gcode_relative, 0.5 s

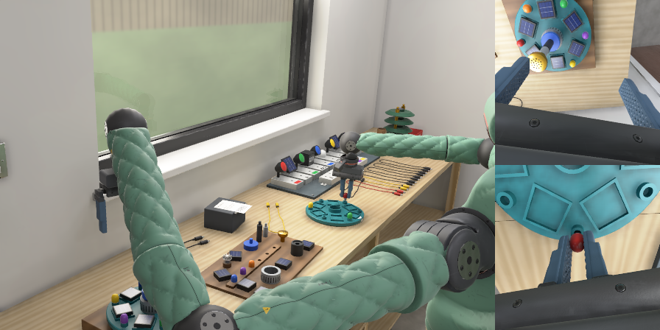R 853 -320 57, 0 0 -100, 87 50 0, 16. L 546 715 310, 0 0 -100, 0 100 0, 110. Base. Camera -465 1154 804, 76 -57 -31, -59 -81 4

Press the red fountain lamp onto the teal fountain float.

T1 G91 G1 X-0.3 Y0.3 Z-14.0 A0.0 B0.0 C0.0 S0.2
T2 G91 G1 X0.1 Y-0.4 Z0.2
